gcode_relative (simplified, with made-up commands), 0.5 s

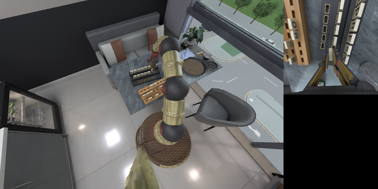R 720 -196 135, -1 0 -100, 97 23 -1, 11. Base. Camera 40 169 1017, 41 -14 -90, -31 -95 0

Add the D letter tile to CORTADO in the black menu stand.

G91 G1 X8.7 Y-0.6 Z-15.0 A-0.2 B-0.3 C-8.1 S8.3
